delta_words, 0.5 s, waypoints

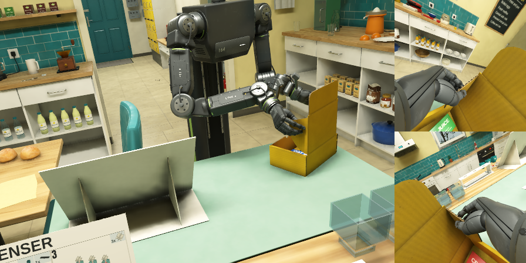R 307 451 1029, 83 47 -30, -40 13 -91, 0, tips 13 42 101, 18 55 108, 0 54 107, -11 51 102, -23 51 92. L 439 454 1164, 32 48 -82, -90 -12 -42, 0, tips 15 -39 101, 17 -51 105, 4 -52 105, -10 -47 101, -23 -51 92. Base. Camera 636, -4 39 92, 99 11 0

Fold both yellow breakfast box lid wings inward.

R left 14 down 14 away 27 tipaway 1 ccw 1 tipright 1 close 1t506532475i497465483m504480491r501494498l500498499 L left 25 down 15 away 15 tipnear 1 cw 2 tipleft 1 close 1t504470477i500524488m500515493r500503499l500502500 B500500500
